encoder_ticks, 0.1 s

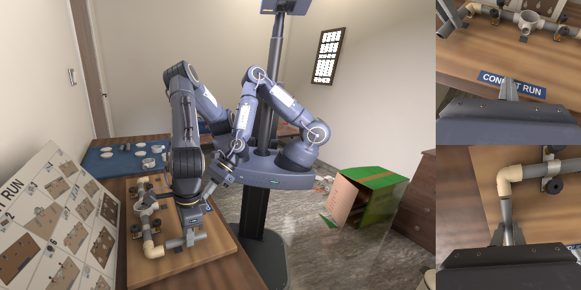R joints 4 50 11 79 -34 58 -100, 561 -185 52, -1 0 -100, -83 -56 1, 19. L joints -94 75 -43 115 -33 -24 70, 350 -201 35, 50 -46 -73, -67 -74 1, 0. Torso joints 533. Base. Camera 938 -38 478, -91 -19 -36, -22 98 4
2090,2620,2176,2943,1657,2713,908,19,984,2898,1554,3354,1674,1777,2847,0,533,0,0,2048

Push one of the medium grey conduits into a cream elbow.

2097,2635,2171,2935,1655,2701,911,0,1002,2903,1576,3350,1653,1794,2851,0,531,0,0,2048
